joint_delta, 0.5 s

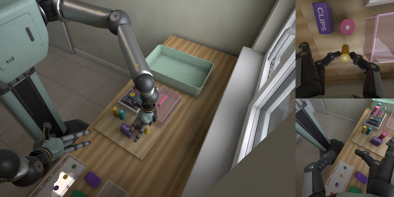R joints 80 58 -83 104 -72 43 112, 424 -159 252, -38 68 -63, 87 49 1, 52, tips 0 -35 145, 23 103 129, 0 34 146, -23 101 131. L joints 93 11 -120 60 -65 18 34, 646 124 102, -1 -2 -100, 30 95 -2, 21, tips 0 21 144, 23 -92 138, 0 -17 146, -23 -92 138. Torso joints 755. Base. Camera 859 -334 923, -27 58 -77, 88 47 4

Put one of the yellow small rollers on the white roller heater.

R500500499499500500499501t500499500i500500500m500500500r500502499 L619674488790487468393485t500491498i500502501m500513495r500502501 B500500500
